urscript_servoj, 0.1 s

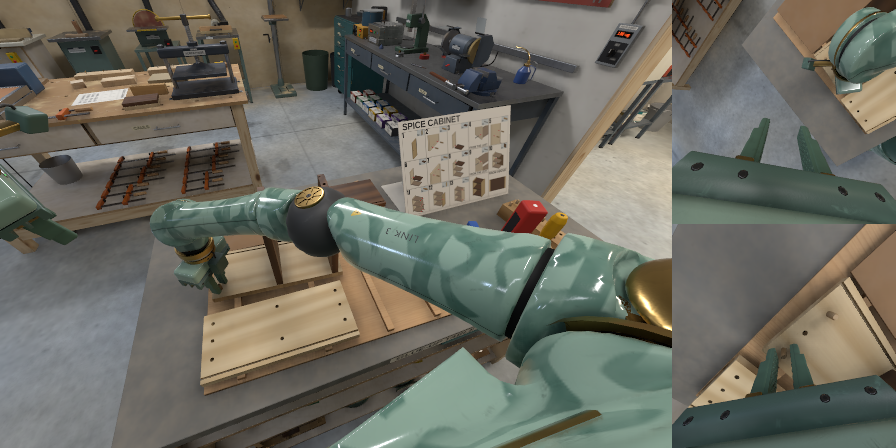R joints 80 -13 -105 33 117 -86 26, 540 35 916, 0 -1 -100, 72 -70 0, 18. L joints 101 39 -84 99 112 -107 27, 546 183 1186, 38 0 -92, -85 -41 -35, 40. Torso joints 412. Base. Head -30 45. Camera 113 -41 1452, 61 -35 -71, -50 -87 0
servoj([1.3934, -0.2206, -1.8324, 0.5788, 2.0442, -1.5007, 0.4599]) # right
rq_move(213) # right
servoj([1.7625, 0.6871, -1.4632, 1.7315, 1.9499, -1.8628, 0.4747]) # left
rq_move(163) # left
set_torso([0.412])
set_base([0.000, 0.000, 0.0000])
set_head([-0.5247, 0.7857])

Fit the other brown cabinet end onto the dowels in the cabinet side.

servoj([1.4315, -0.1786, -1.8304, 0.6816, 2.0452, -1.5185, 0.5163]) # right
set_base([0.000, 0.000, -0.0003])
set_head([-0.5219, 0.7853])
